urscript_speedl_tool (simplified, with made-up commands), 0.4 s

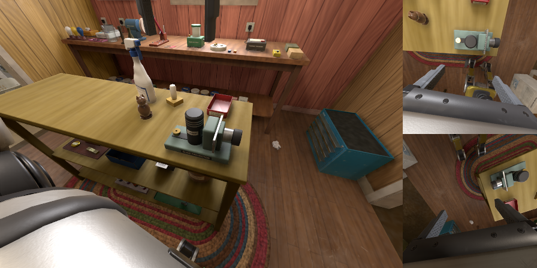R 235 -15 197, 0 100 0, -89 0 45, 110. L -41 34 286, 0 100 0, 89 0 -45, 110. Base. Head 27 45. Camera 1296, 0 71 71, 100 0 0

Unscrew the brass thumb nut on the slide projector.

right: speedl(in_tool([-0.005, 0.083, 0.076, -0.15, 0.19, 0.42]), a=5)
right: rq_move(0)
left: speedl(in_tool([0.013, -0.023, 0.056, -0.05, 0.03, 0.53]), a=5)
left: rq_move(31)
set_base([0.000, 0.000, 0.000])
set_head([0.00, 0.00])
